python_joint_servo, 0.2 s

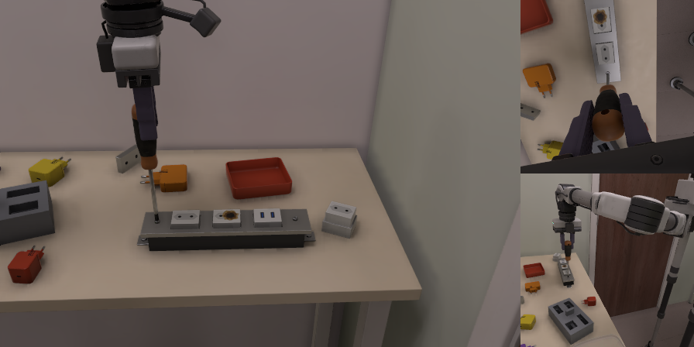R joints -59 102 85 109 77 90 12, 707 22 196, 1 -1 -100, -89 -45 -1, 28. Torso joints 551. Base. Camera 208 -280 474, 81 24 -53, 30 -95 2
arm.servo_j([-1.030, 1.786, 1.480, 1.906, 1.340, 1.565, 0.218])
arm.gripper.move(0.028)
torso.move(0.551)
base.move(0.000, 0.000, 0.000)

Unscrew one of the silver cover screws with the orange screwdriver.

arm.servo_j([-1.033, 1.820, 1.521, 1.913, 1.331, 1.520, -0.318])
arm.gripper.move(0.019)
torso.move(0.550)
